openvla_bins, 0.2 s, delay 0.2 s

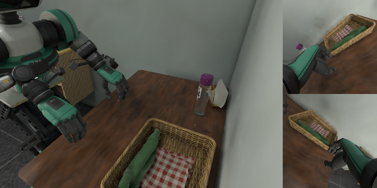R -215 123 551, 11 85 52, 89 15 -44, 36, tips 15 21 124, 21 72 125, 4 73 125, -12 73 122, -28 75 109. L -109 15 710, 9 85 52, -89 -16 42, 36, tips 15 -21 124, 21 -73 125, 4 -72 125, -13 -73 121, -28 -75 109. Base. Camera 589, -2 -83 -55

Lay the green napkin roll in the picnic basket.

done
